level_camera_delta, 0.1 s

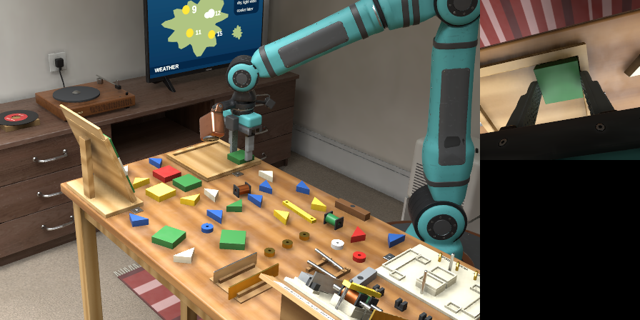R 24 671 1502, 0 100 -1, 65 -1 -76, 52. Base. Camera 702, 1 42 91, 100 -3 0

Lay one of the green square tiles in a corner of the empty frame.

R502502500500500500490 B500500500
